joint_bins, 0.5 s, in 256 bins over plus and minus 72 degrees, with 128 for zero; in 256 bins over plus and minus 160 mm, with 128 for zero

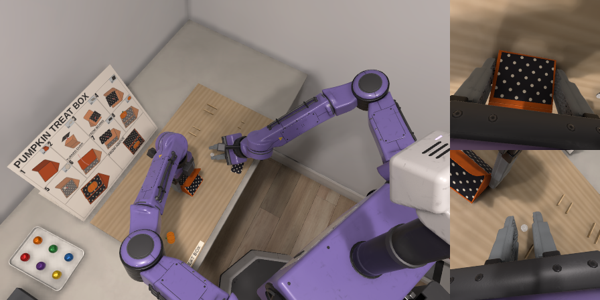R joints 98 33 58 110 29 47 18, 543 -32 87, 57 34 -75, 82 -33 47, 24. L joints 79 23 83 70 -58 -94 -82, 545 97 31, -16 -7 -99, 39 -92 0, 79. Torso joints 814. Base. Camera 171 313 1074, 32 -34 -88, -61 -79 8

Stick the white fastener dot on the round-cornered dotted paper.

132 115 131 108 176 144 109 65 128 128 128 128 128 128 128 190 128 128 128 128
